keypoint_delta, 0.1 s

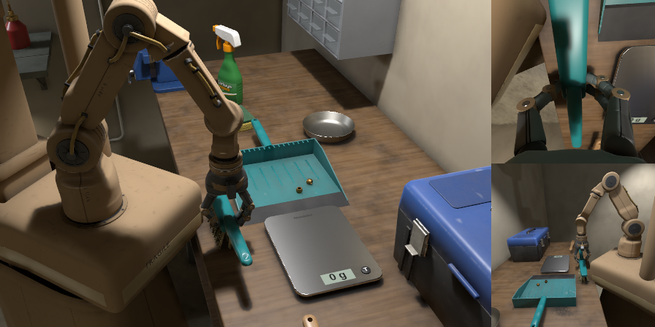R -44 636 745, -1 100 2, 96 0 27, 29, tips 0 -22 121, 10 22 123, -10 22 123. Camera 1582, -1 56 83, 100 2 0

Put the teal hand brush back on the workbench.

R500505503514500501486500493t500531483i500472488m500472488
